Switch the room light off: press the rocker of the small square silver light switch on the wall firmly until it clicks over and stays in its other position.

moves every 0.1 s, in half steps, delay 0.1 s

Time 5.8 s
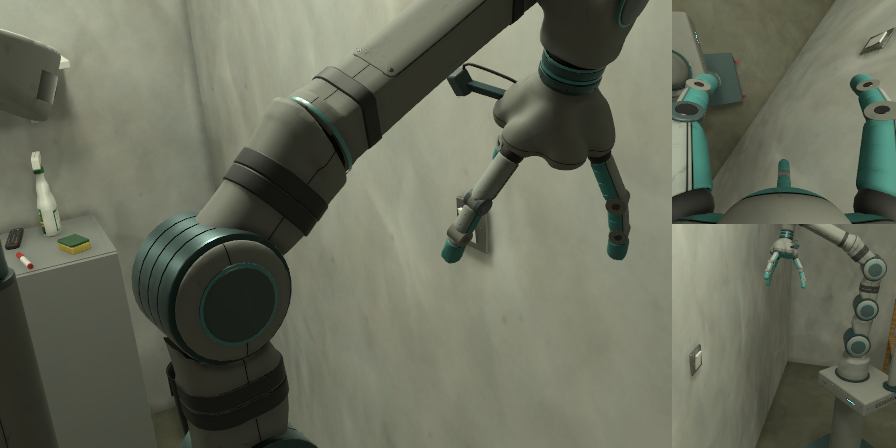C520 R544582461484590541583490555184t500394679i591553679m409553679e469565393

hold
Rt500509504i496498502m504498502
Rt500545512i479490509m520488509
Rt500584508i454478512m544474512
Rt500611487i441471509m556467509
Rt500595470i448474503m550470503
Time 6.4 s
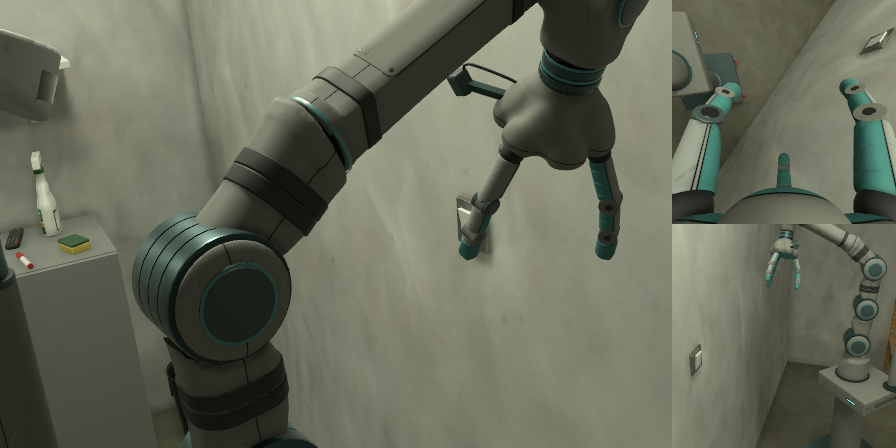C520 R544582461484590541583490555107t500457691i563539689m436537689e468565393

Rt500554474
Ri490495499m509494499
Rt500505496i501500500m503498498
Rt500494504i494494490m507496490
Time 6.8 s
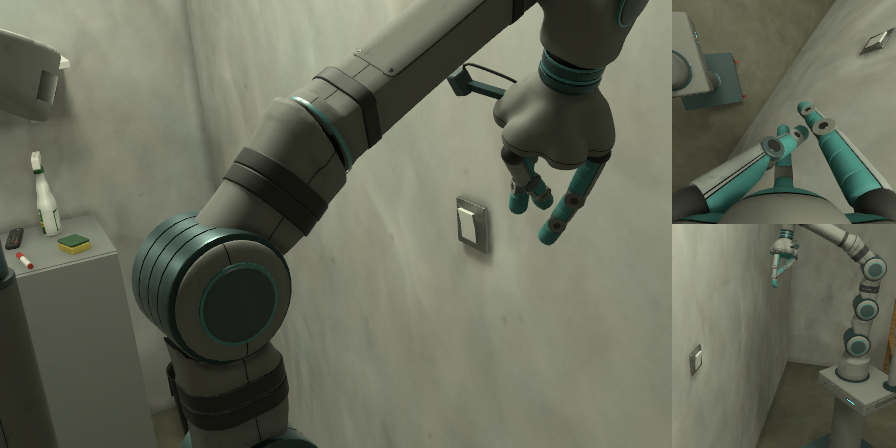C520 R544582461484590541583490555041t500530663i524520690m473514690e468565393

Rt500486509i495493468m507497468
Rt500474515i497493448m503499450
Rt500475513i509502454m492505454
Rt500482509m492506472
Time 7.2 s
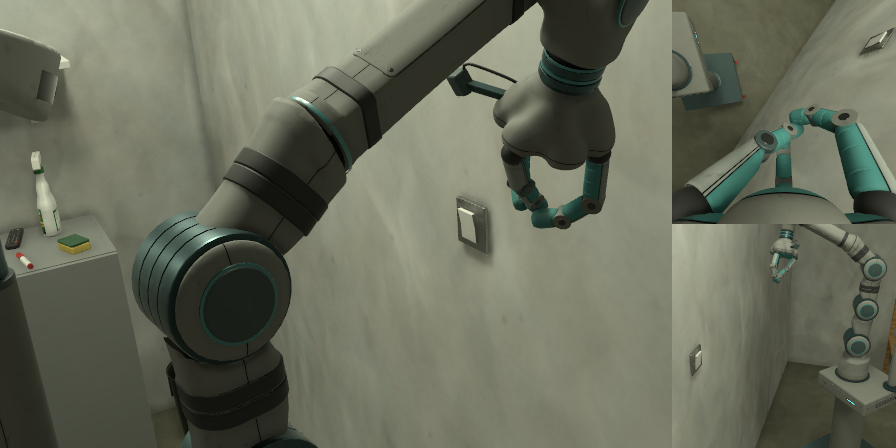C520 R544582461484590541583490555018t500519670i516510662m484508661e468565393

Rt500493502i506504493m495504493
Rt500498500i503502497m497502497
hold
R497504514502502498500
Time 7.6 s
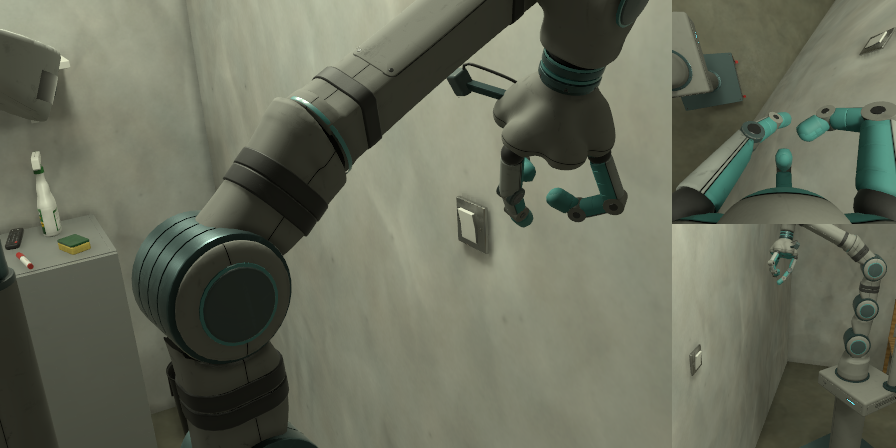C520 R544582461484590541583490555018t500501678i524514634m476514633e468565393

R496514539503504492500
R492524565507506485500
R488532587508510483500
R485536600508512479500
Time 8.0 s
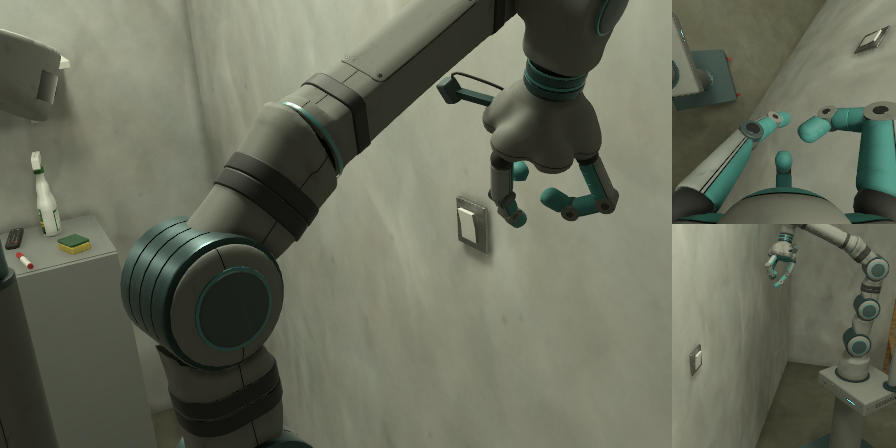C520 R544585469490589544584484552019t500500679i525515633m475514632e466566390

R483538604506512479500
R481536602506512479500
R481538602506512479500
R483538604506512477500
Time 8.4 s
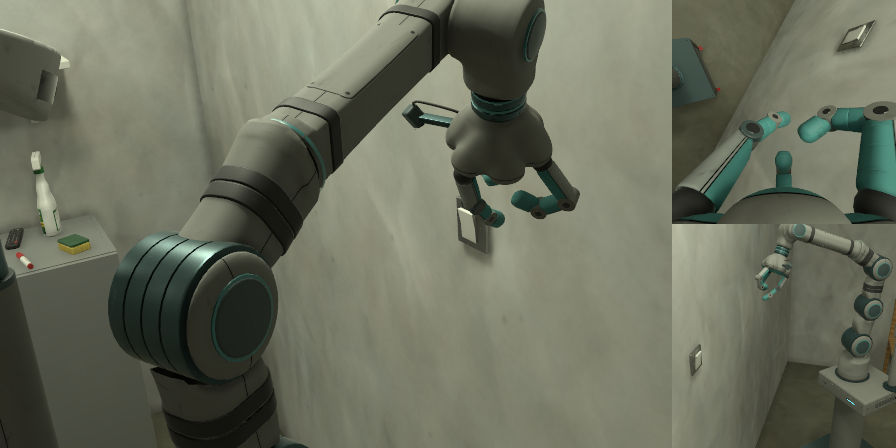C520 R541594494509588547584468543019t500500679i525515633m475514632e468566385

R483538604504510478500
R483538604504510480500
R484540606504512480500
R484540606504512480500
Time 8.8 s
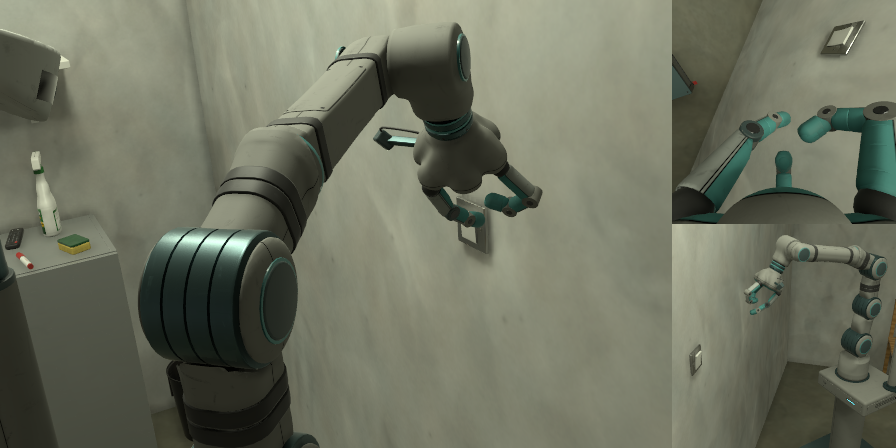C520 R538602517527585546582455536019t500500679i525515633m475514632e473565392

R484538606504510480500
R488538608504510480500
R490540607502510478500
R492540607504510478500
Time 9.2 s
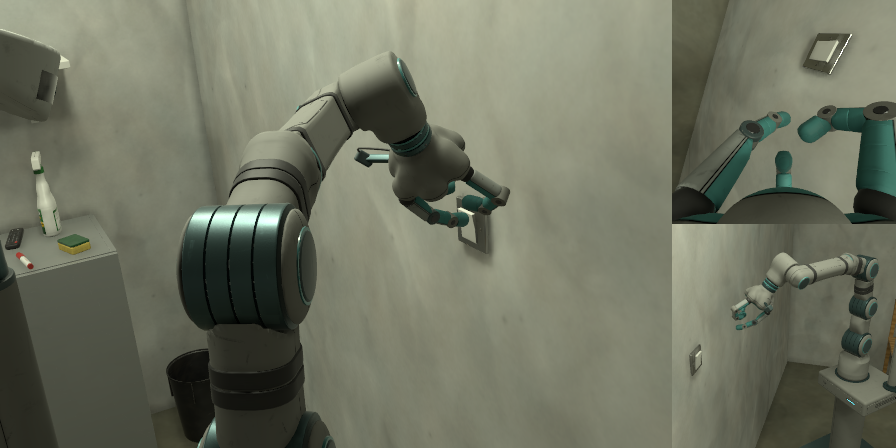C520 R536611540543579544577443529019t500500679i525515633m475514632e476567409

R494538605504510478500
R497536599504510480500
R498532587506508481500
R500524566505504484500
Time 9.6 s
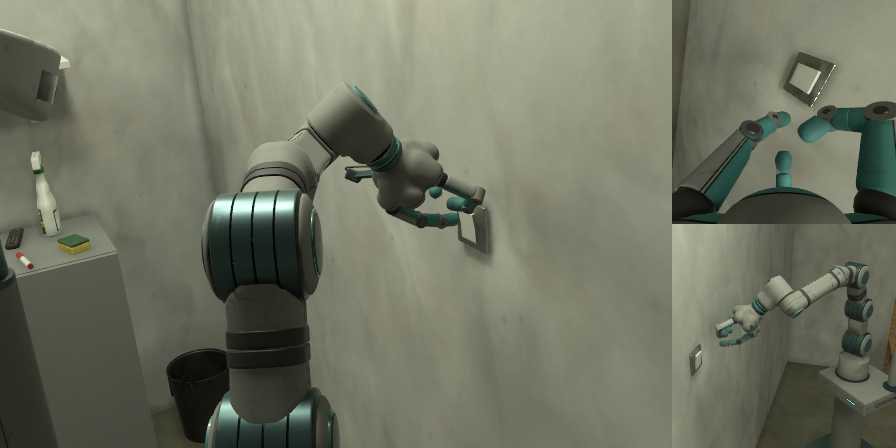C520 R535618562558571540569431522019t500500679i525515633m475514632e476572428

R500516548505502487500
R503510532503502492500
R502506518
R501504508502500498500
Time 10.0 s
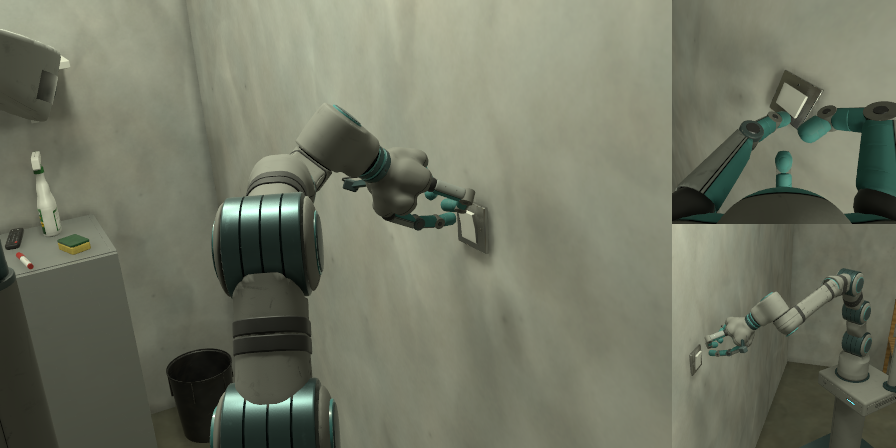C520 R535621571564566540564426519019t500500679i525515633m475514632e475575436

hold
hold
hold
hold
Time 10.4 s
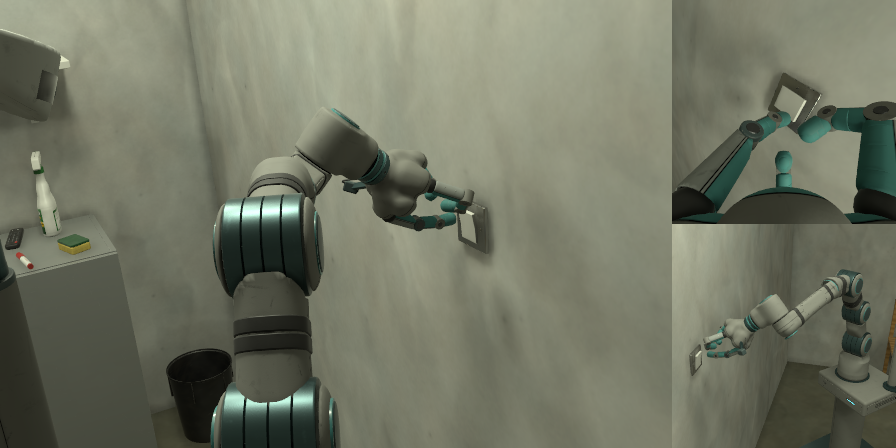C520 R535622572564565541564425519019t500500679i525515633m475514632e475575436

R502500502
R505502506
R507504507
R507504507
R507504507
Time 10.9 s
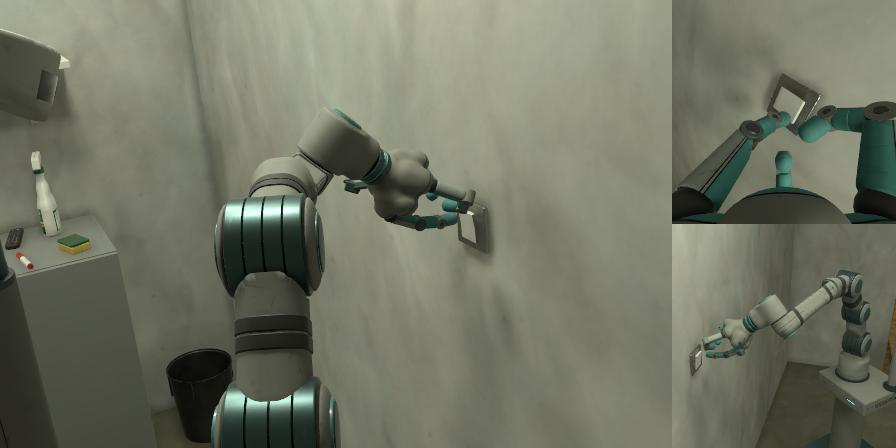C520 R536622573564565541564425519019t500500679i525515633m475514632e476576437

R507504507
R507504507
R507504507
R507506507
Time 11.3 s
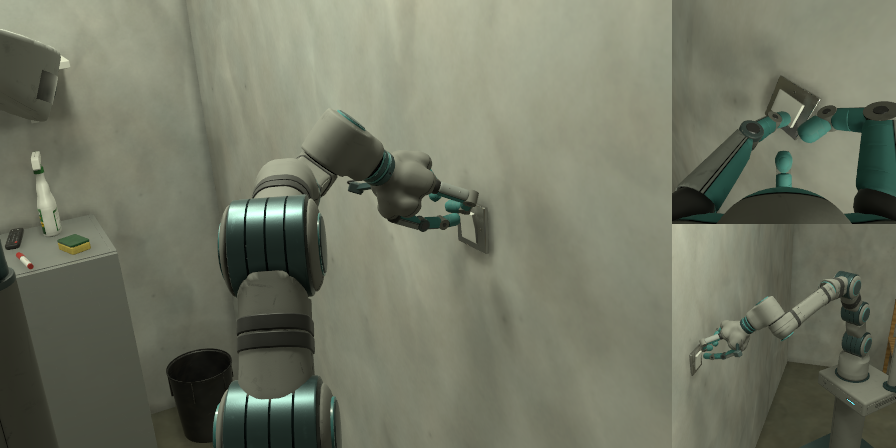C520 R538623575564565541564425519019t500500679i525515633m475514632e476577439

R509504505
R509502505
R509498505
R509498505
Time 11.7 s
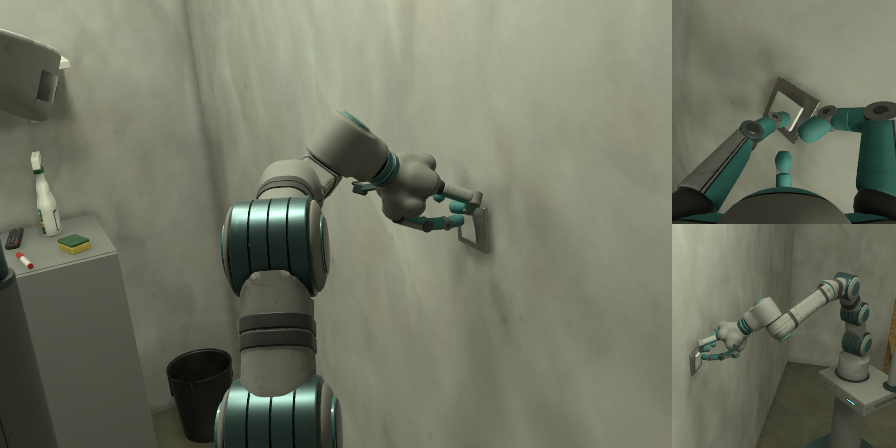C520 R539624576564565541564425519019t500500679i525515633m475514632e477577440

R510498503
R510502503
R511500505
R511500505
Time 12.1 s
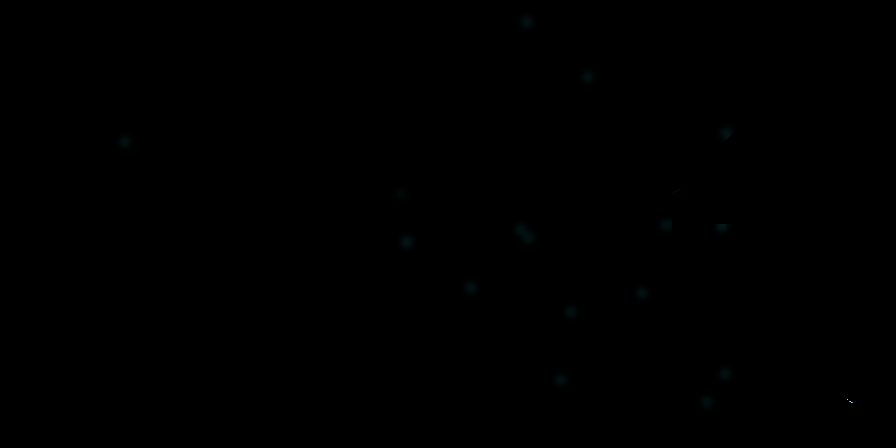C520 R541624577564565541564425519019t500500679i525515633m475514632e477578441

R500500500
hold
hold
hold
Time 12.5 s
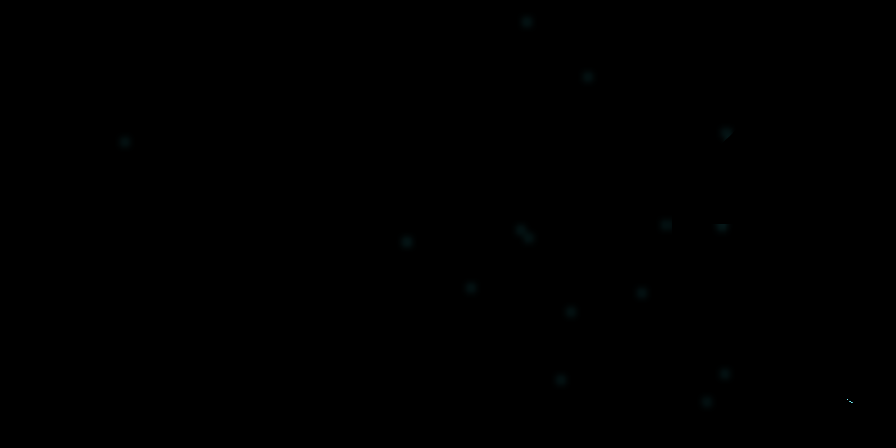C520 R541624577564565541564425519019t500500679i525515633m475514632e477578441

hold
hold
R479500490
R456498478
R431490466
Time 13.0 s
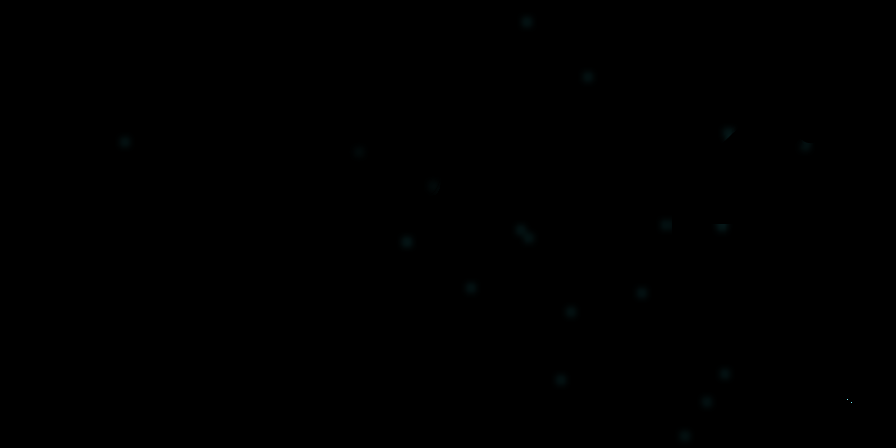C520 R537624574564565541564425519019t500500679i525515633m475514632e476577438

R416486458
R414480456
R424478459
R445480471
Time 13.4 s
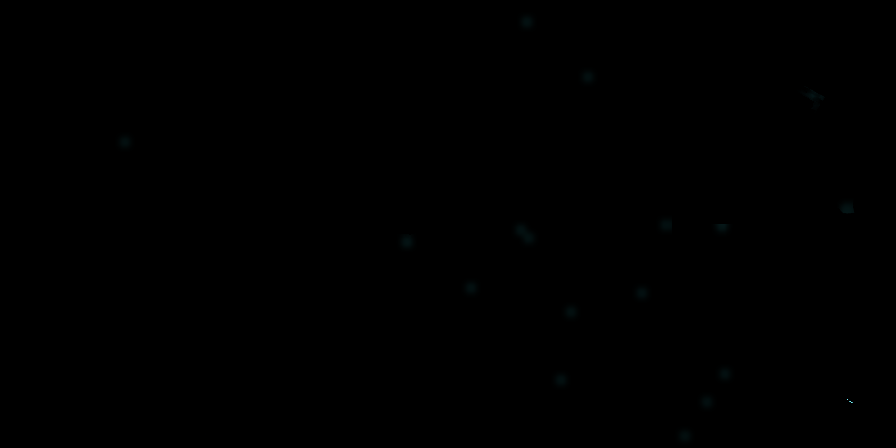C520 R519620565564564541563425519019t500500679i525515633m475514632e472572428

R466486481
R485494491
hold
R500500500
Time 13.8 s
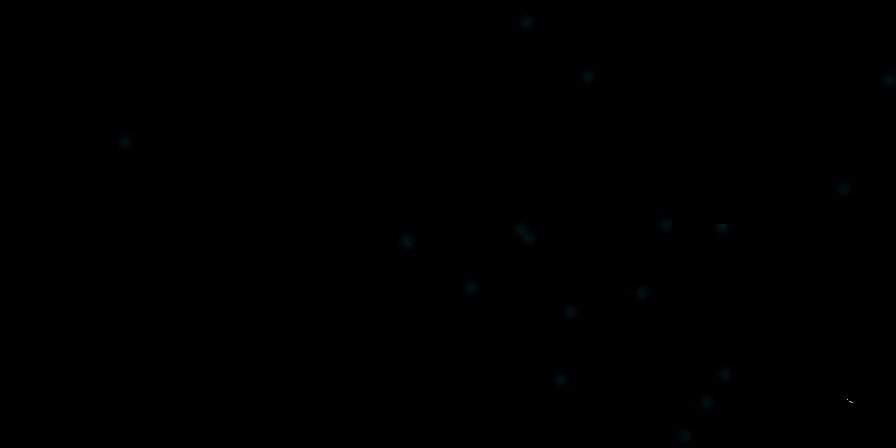C520 R514618563564565541563425519019t500500679i525515633m475514632e471571426

hold
Rt500499500m500500501
Rt500484506i504502513m497502514
Rt500458511i521512537m479512538
Rt500424508i549528546m451528546
Rt500420497i559534531m441534530
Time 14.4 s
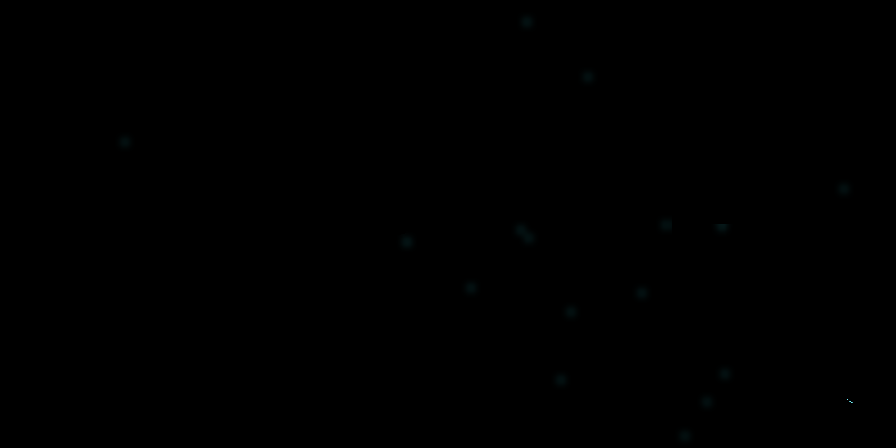C520 R514618563564565541564425519054t500472688i536521659m464520659e471571426

Rt500437489i542524511m458524510
Rt500466490i521512499m479512499
Ri509505498m491505498
Rt500496498
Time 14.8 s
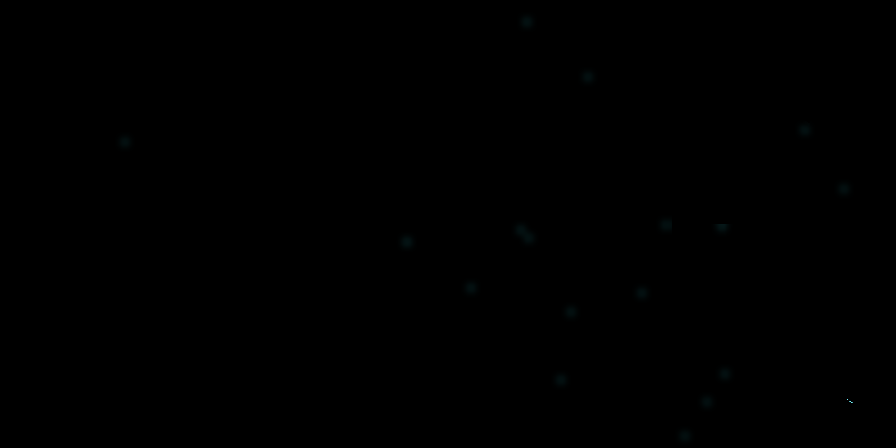C520 R514618563564565541564425519184t500396680i588551680m411551680e471571426

Rt500498499i502501499
Rt500500499
hold
Rt500501500
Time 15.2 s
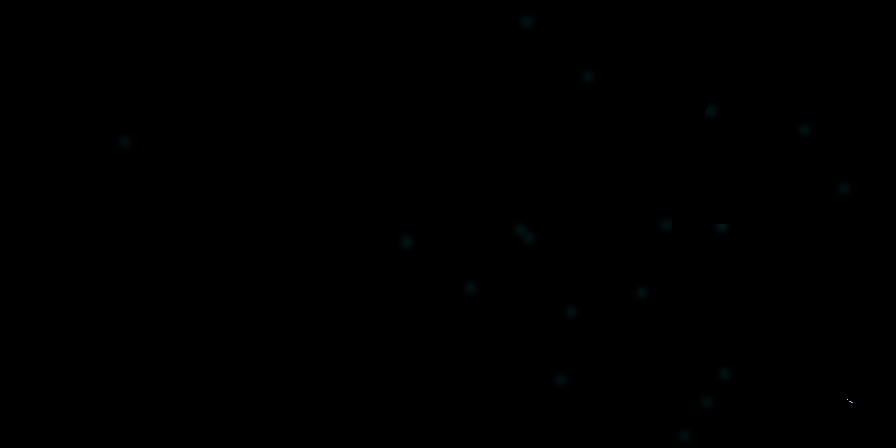C520 R514618563564565541564425519184t500394678i591553679m408552679e471571426

hold
hold
hold
hold
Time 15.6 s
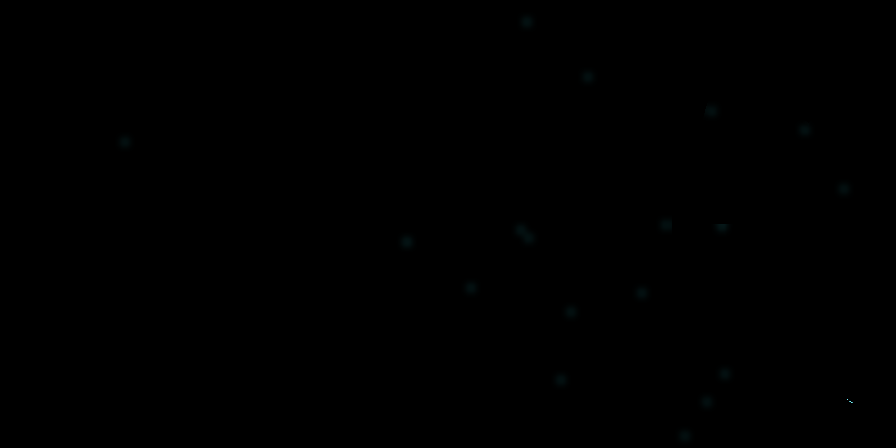C520 R514618563564565541564425519184t500394679i591553679m408552679e471571426

hold
hold
hold
hold
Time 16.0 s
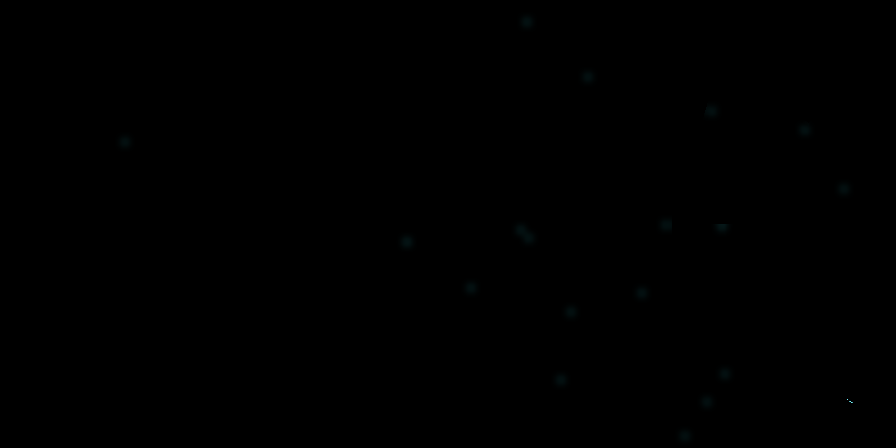C520 R514618563564565541564425519184t500394679i591553679m408552679e471571426

done
